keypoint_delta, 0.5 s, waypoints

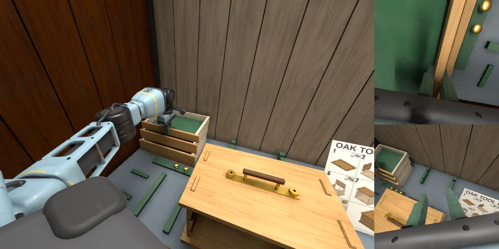R 453 67 338, -13 72 68, 98 0 19, 34. L -102 447 668, 0 100 1, -42 1 -91, 12. Base. Head 37 31. Camera 600, 0 51 86, 100 0 0

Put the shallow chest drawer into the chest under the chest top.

R500499500 L503483496504500511494500489 B500500500 E499500
